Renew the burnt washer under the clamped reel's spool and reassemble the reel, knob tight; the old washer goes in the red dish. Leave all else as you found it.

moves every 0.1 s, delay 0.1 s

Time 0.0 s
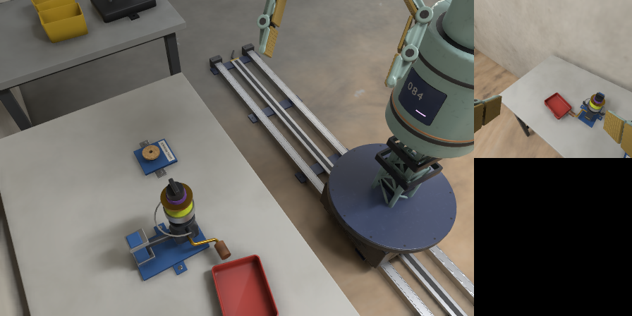C553 R529594362472570434412509547176e616438442

hold
R496501499500500499500
R489503496500499498460
R475507491500498495460
R461510486501497491460
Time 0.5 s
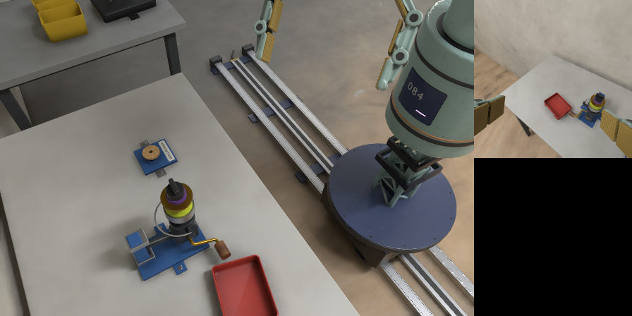C553 R526595361474571434412511546160e614439441

R455514484503496488460
R455516484505495488460
R458515485507495489460
R460516486510495491460
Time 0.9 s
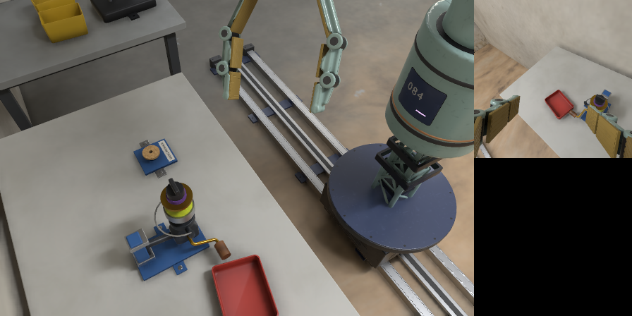C553 R509601355491577437412523541117e592445434

R462517487512496493462
R463518487515497495500
R463519487517498497500
R463521487520499499500
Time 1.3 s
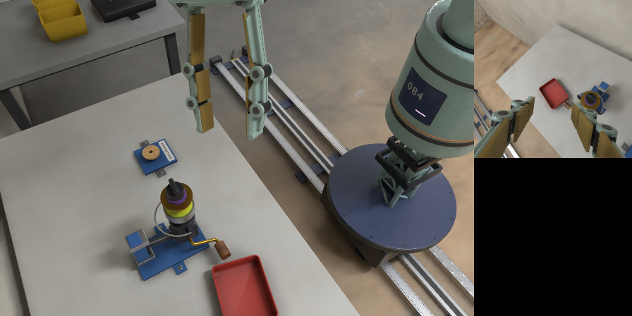C553 R493608350505588453412526540072e573454425

R463523486521500502500
R462527486522501504500
R464532487523502506500
R469533489521502506500
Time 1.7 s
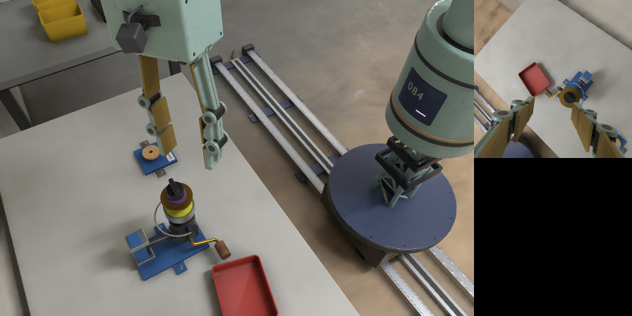C553 R475620344505599485412511546072e556470404

R482528492515502506500
R494518497508501504500
hold
hold
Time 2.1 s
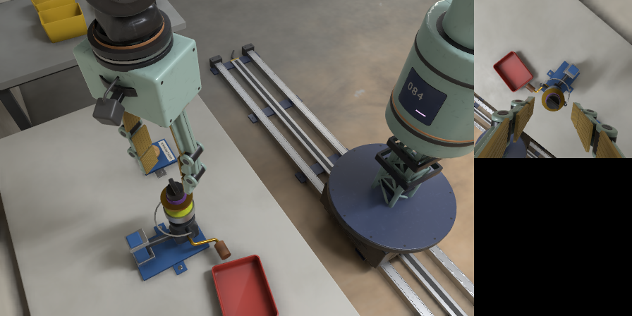C553 R470628342502600500412502548072e551477395

R501499500500500502500
hold
hold
R501506501500505500482
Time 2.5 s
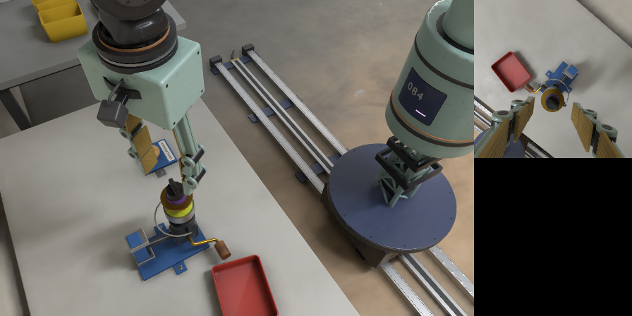C553 R470628342500600500412500548072e552477394

R501512501500511500500
R501517500500516500500
R500517500500517500500
R500519500500515500500
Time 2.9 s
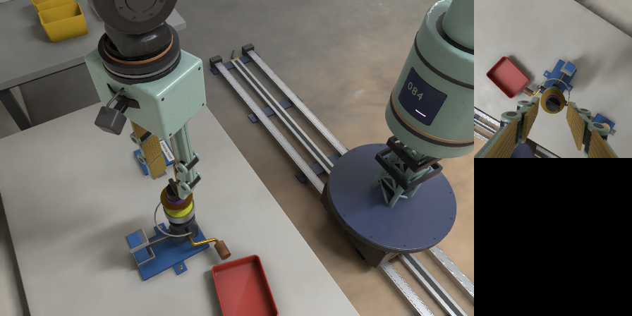C553 R471633342500600500422500562054e551478394

R500520500499511500500
R501514500
R501507500
R500503500500500500500
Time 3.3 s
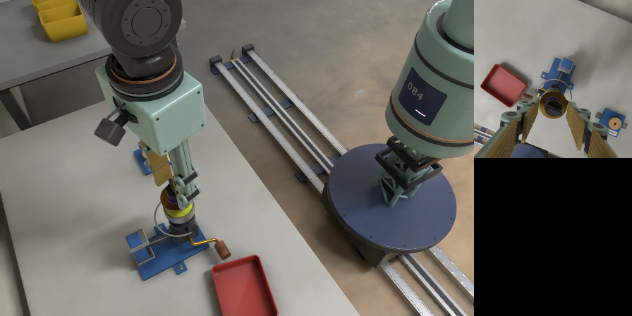C553 R471640342500600500430500572054e548481392

hold
hold
R500499500500500500460
R500500500500500500460
R500500500500500500460
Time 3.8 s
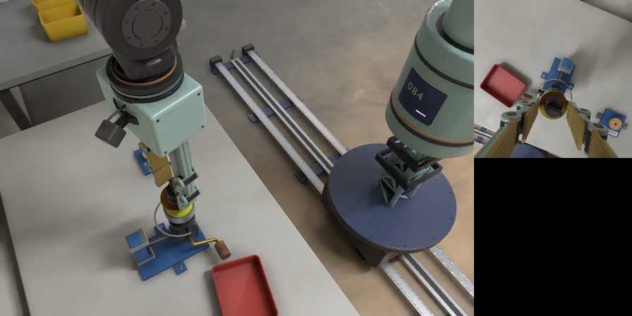C553 R471640342500600500431500572054e548481392

R500500500500500500460
R500500500500500500463
hold
R500500500500497500500
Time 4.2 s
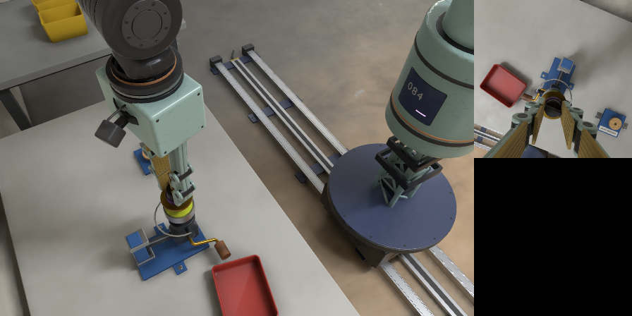C553 R471640342500600500431500572031e548481392

R500500500500483500500
R500500500500467500500
R500500500500458500500
R500500500500456500500
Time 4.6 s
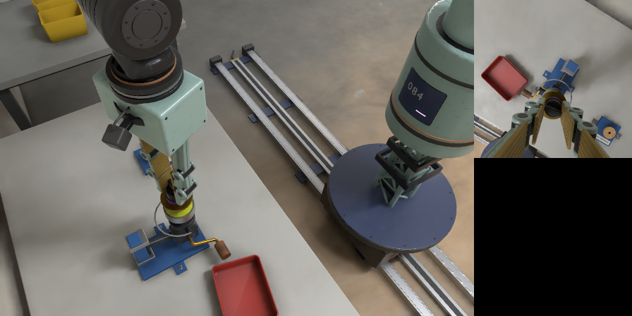C553 R471640342500600500416500554030e548481392

R500500500500457500500
R500500500500457500500
R500500500500457500500
R500500500500457500500
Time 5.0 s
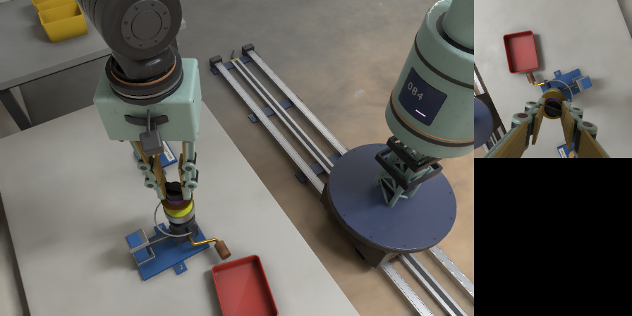C553 R471640342500600500400500495030e548481392

R500500500500457500500
R500500500500457500500
R500500500500456500500
R500500500500457500500
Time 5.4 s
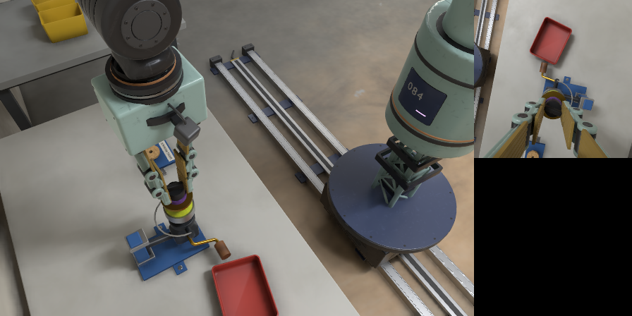C553 R471640342500600500422500438030e548481392

R500500500500457500500
R500500500500457500500
R500500500499456500500
R500500500499457500500
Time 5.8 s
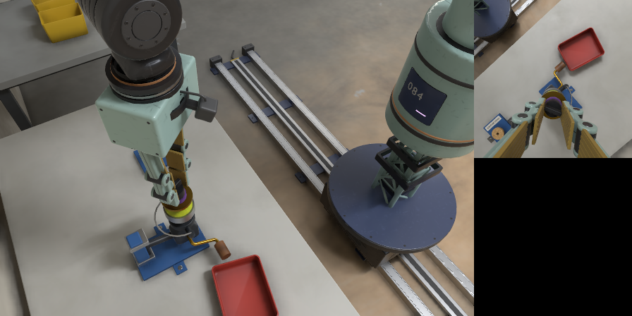C553 R471640342500600500473500404030e548481392

R500500500500457500500
R500500500500457500500
R500500500499457500500
R500500500499457500500
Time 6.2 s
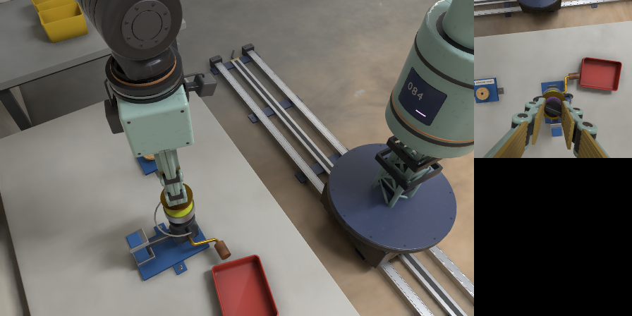C553 R471640342500600500535500406030e548481392

R500500500500457500500
R500500500500457500500
R500500500500457500500
R500500500500457500500
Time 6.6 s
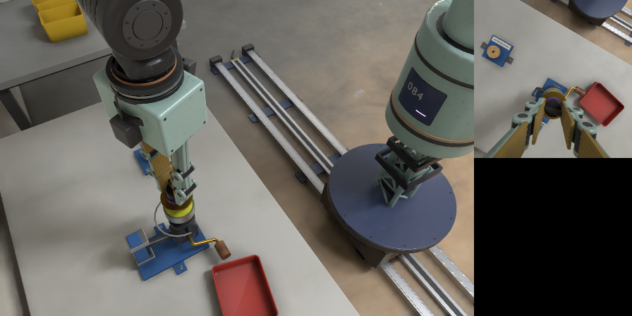C553 R471640342500600500583500444030e548481392

R500500500500457500500
R500500500500457500500
R500500500500457500500
R500500500500457500500
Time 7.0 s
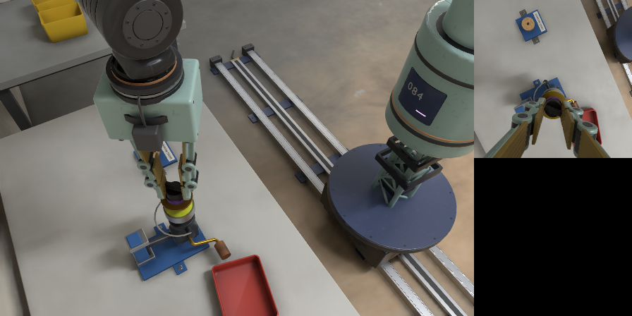C553 R471640342500600500599500510030e548481392

R500500500500457500500
R500500500500457500500
R500500500500457500500
R500500500500457500500
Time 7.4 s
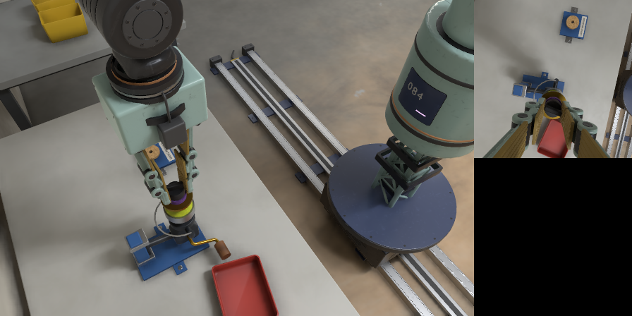C553 R471640342500600500580500560030e548481392

R500500500500457500500
R500500500500457500500
R500500500500457500500
R500500500500457500500
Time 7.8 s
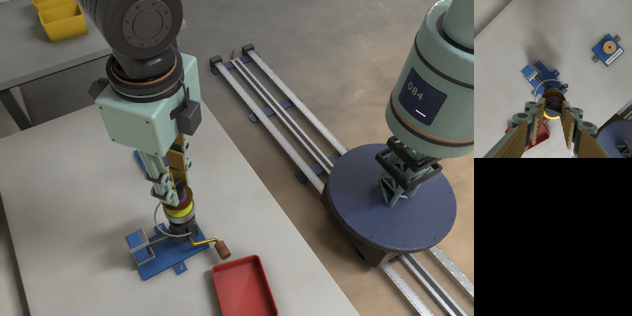C553 R471640342500600500522500597030e548481392

R500500500500457500500
R500500500500462500512
R500500500500477500500
hold
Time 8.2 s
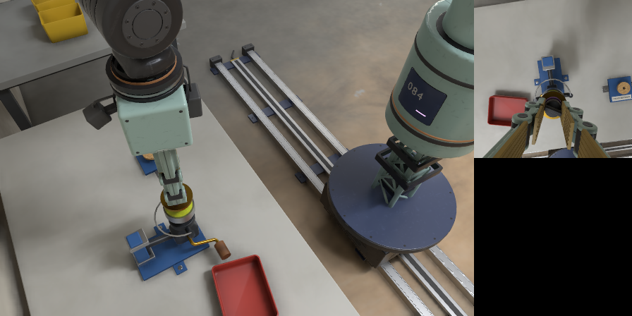C553 R471640342500600500466500594032e548481392

hold
hold
hold
R500500500500517500500
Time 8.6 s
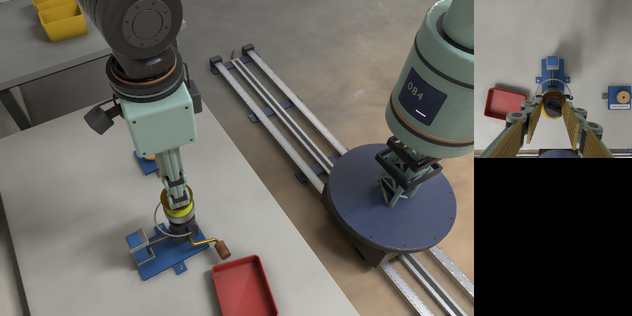C553 R471640342500600500464500593043e548481392

R500500500500534500500
R500500500500543500500
R500500500500543500500
R500500500500543500500
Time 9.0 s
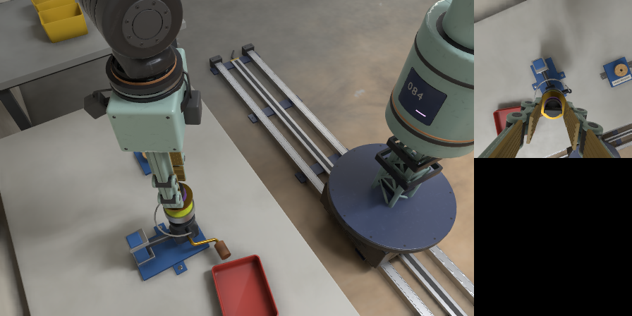C553 R471640342500600500510500600043e548481392

R500500500500543500500
R500500500500543500500
R500500500500542500500
R500500500500542500500
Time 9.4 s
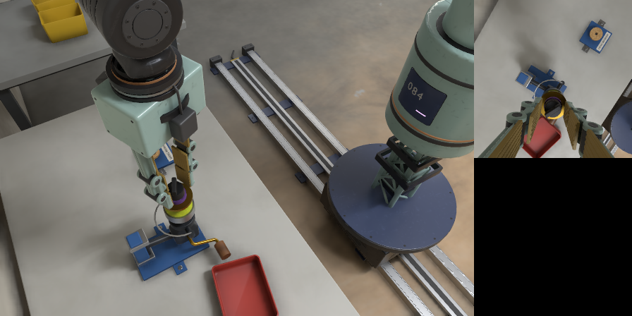C553 R471640342500600500566500575043e548481392

R500500500500542500500
R500500500500543500500
R500500500500543500500
R500500500500543500500
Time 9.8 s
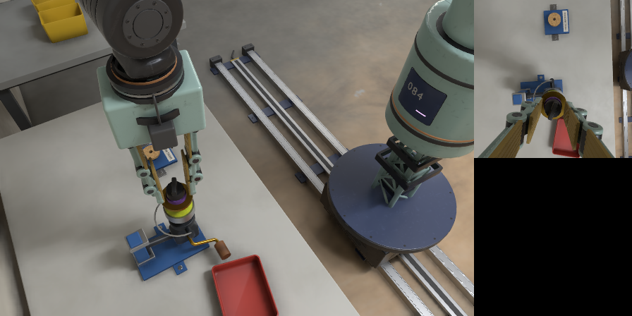C553 R471640342500600500597500523043e548481392

R500500500500543500500
R500500500500542500500
R500500500500542500500
R500500500500542500500
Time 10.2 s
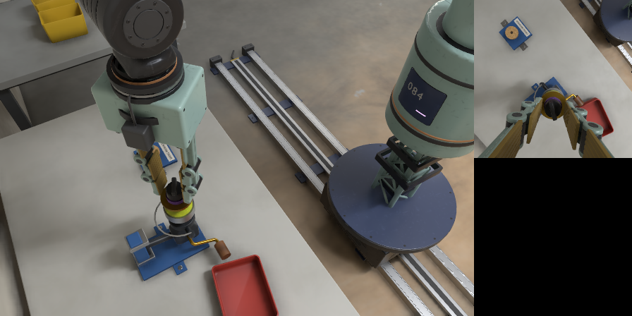C553 R471640342500600500590500456043e548481392

R500500500500543499500
R500500499500543499500
R500501500500543500500
R501501500500543500500
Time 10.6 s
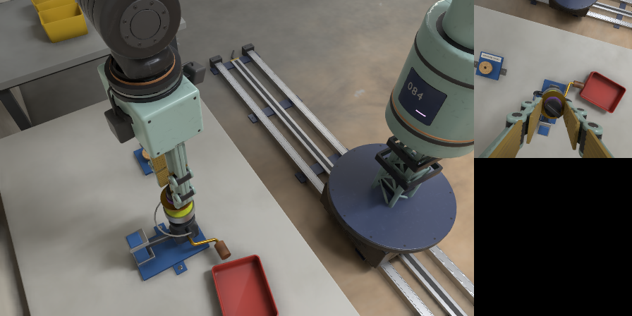C553 R471640342500600500547500412043e548481392

R500500500500542500500
R499500500500542500500
R500500500500542500500
R500500500500543500500
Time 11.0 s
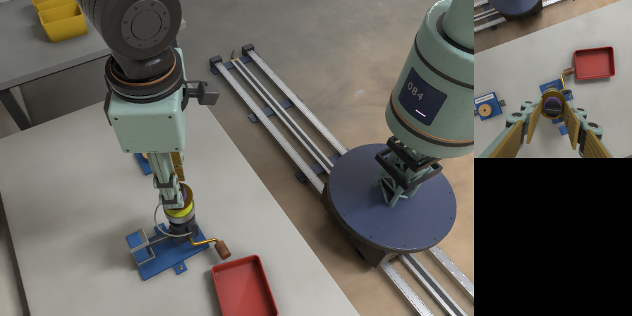C553 R471640342500600500496500400043e548481392

R500500500500543500500
R500500500500543500500
R500500500500543500500
R500500500500543500500
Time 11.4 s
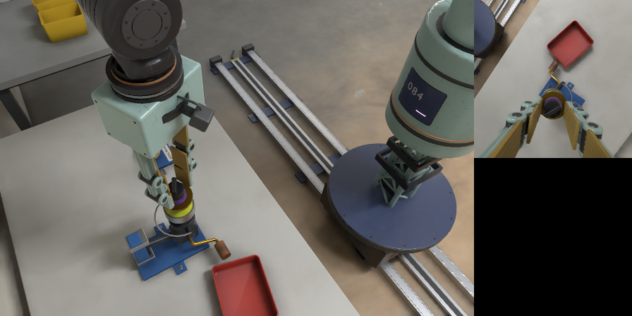C553 R471640342500600500438500421043e548481392

R500500500500542500500
R500500500500542500500
R500500500500534500500
R500500500500524500500
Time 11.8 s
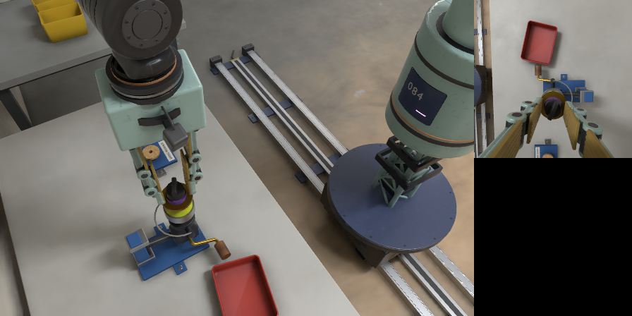C553 R471640342500600500404500470043e548481392

R500500500500512500500
R500500500500504500500
hold
R500500500500500500460
R500500500500500500460
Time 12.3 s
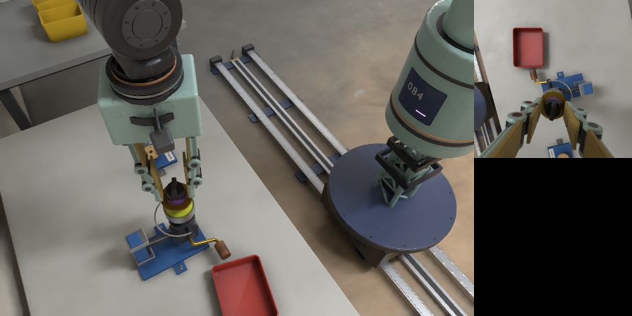C553 R471640342500600500401500486043e548481392

R500500500500500500460
R500500500500500500465
hold
hold
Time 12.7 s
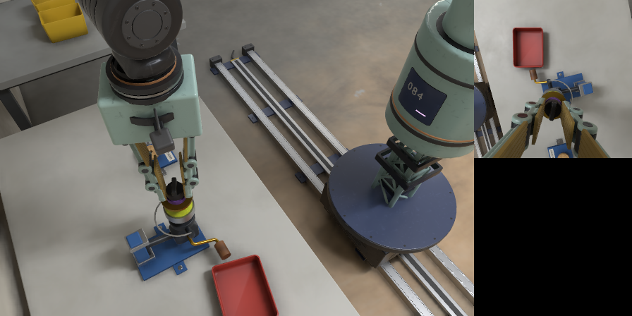C553 R471640342500600500401500486031e548481392

R500500500500499500500
R500500500500486500500
R500500500500470500500
R500500500500460500500
R500500500500457500500
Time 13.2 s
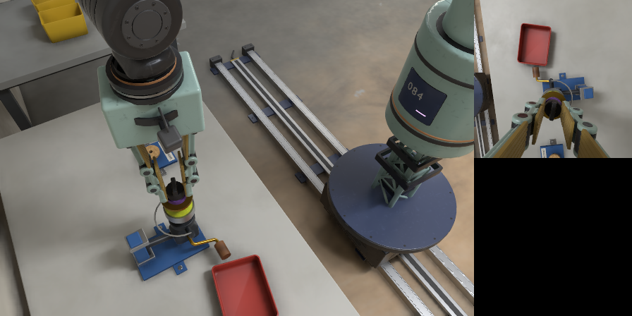C553 R471640342500600500406500466030e548481392

R500500500500457500500
R500500500500458500500
R500500500500458500500
R500500500500457500500
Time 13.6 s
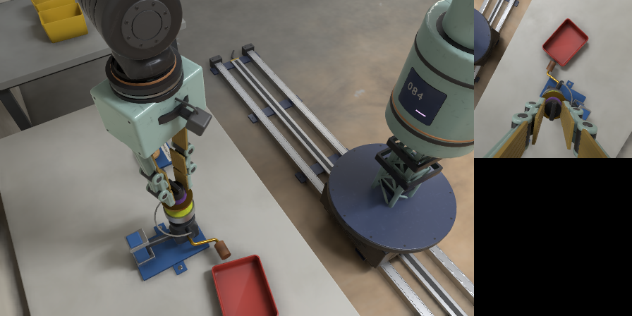C553 R471640342500600500442500418030e548481392

R500500500500457500500
R500500500500458500500
R500500500499458500500
R500500500499458500500
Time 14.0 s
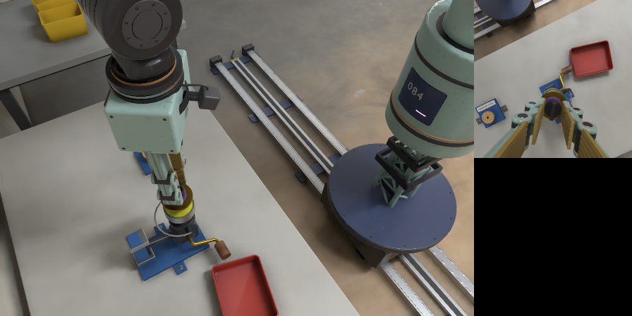C553 R471640342500600500500500400030e548481392

R500500500500458500500
R500500500500458500500
R500500500500457500500
R500500500500457500500
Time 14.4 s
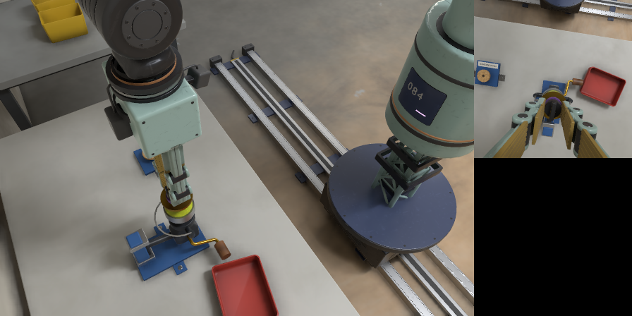C553 R471640342500600500557500418030e548481392

R500500500500457500500
R500500500500458500500
R500500500500458500500
R500500500500458500500
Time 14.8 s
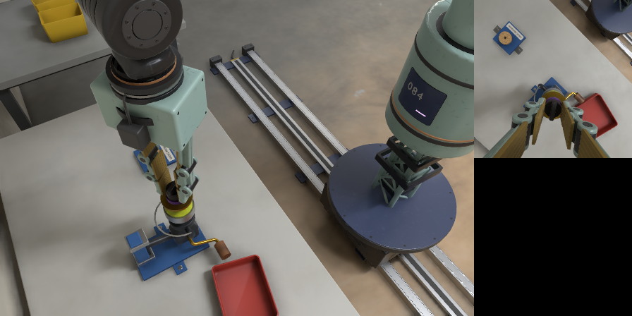C553 R471640342500600500594500466030e548481392

R500500499500457500500
R500500499500457500500
R500500500500458500500
R500500500500458500500
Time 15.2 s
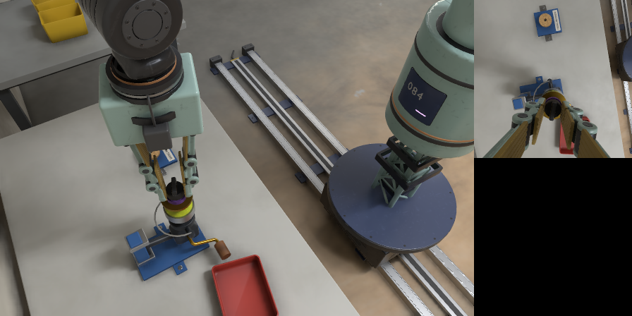C553 R471640342500600500596500527030e548481392

R500500500500458500500
R500500499500457500500
R500500500500458500500
R500500500500458500500
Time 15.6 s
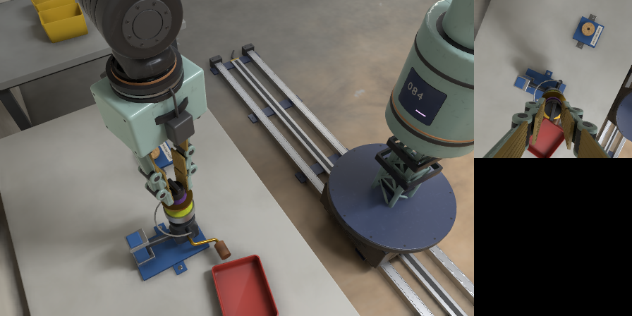C553 R471640342500600500558500582030e548481392

R500500500500457500500
R501500500500457500500
R501500500500458500500
R501500500500458500512
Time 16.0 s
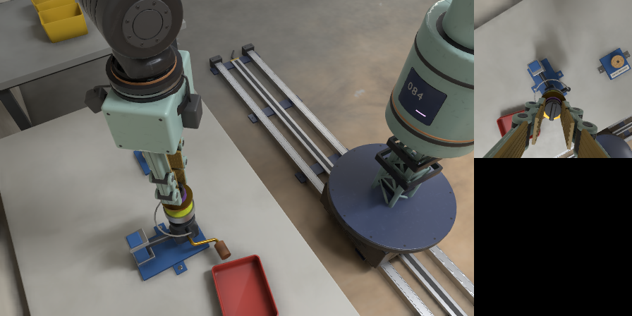C553 R471640342500600500508500600030e548481392

R500500500500468500500
R500500500500484500500
hold
hold
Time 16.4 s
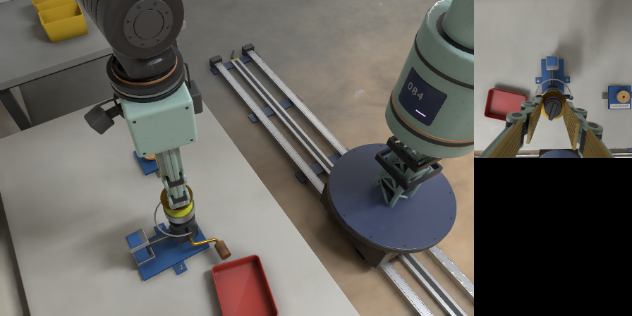C553 R471640342500600500464500593043e548481392

hold
R500500500500518500500
R500500500500535499500
R500500500500543499500
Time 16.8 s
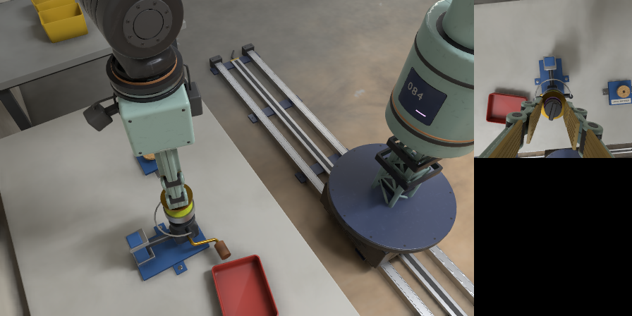C553 R471640342500600500479500598043e548481392

R500501500500544500500
R501500500500543500500
R500500500500543500500
R500500500500543500500
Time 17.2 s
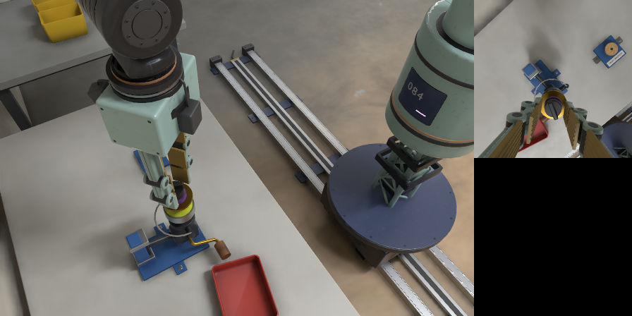C553 R471640342500600500548500588043e548481392

R500500500500543500500
R500500500500543500500
R500500500500543500500
R500500500500543500500
